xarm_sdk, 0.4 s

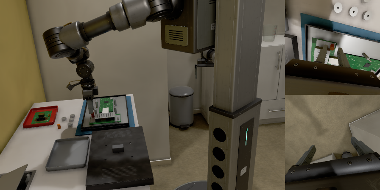R 425 -503 25, 0 0 -100, 74 68 0, 110. L 450 363 75, 0 0 -100, 82 -58 0, 32. Base. Camera -702 972 645, 72 -59 -37, -65 -76 -6
right.set_servo_cartesian([424.7, -503.2, 24.8, -180.0, 0.0, 132.6])
right.set_gripper_position(850)
left.set_servo_cartesian([450.1, 362.8, 75.2, 179.8, -0.1, 54.8])
left.set_gripper_position(246)
base.move(0.0, 0.0, 0.0)

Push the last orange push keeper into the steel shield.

right.set_servo_cartesian([424.7, -503.1, 25.0, -180.0, 0.0, 132.5])
left.set_servo_cartesian([486.6, 433.6, 102.1, 179.9, -0.1, 54.8])
